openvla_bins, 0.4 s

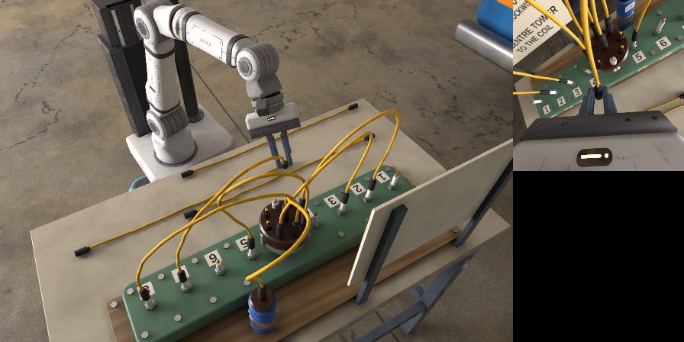R 61 -22 883, 26 91 32, -96 23 13, 15. Base. Camera 867, -3 -65 -76

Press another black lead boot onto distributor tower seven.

110 155 95 78 106 110 0 128 128 128
